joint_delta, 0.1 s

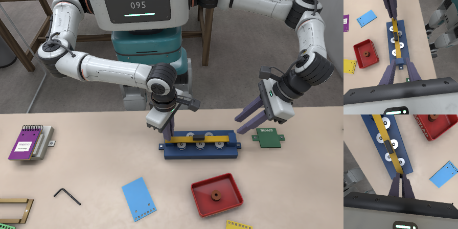R joints 88 -3 -88 70 -92 91 -165, 466 75 86, 0 0 -100, 85 -52 0, 9. L joints 74 67 -68 91 -70 87 -69, 464 306 126, -1 -47 -88, -100 3 0, 34. Torso joints 383. Base. Camera 851 111 730, -59 -3 -81, 2 100 -5

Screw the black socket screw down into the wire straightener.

R497500498500498497500492 B500500500
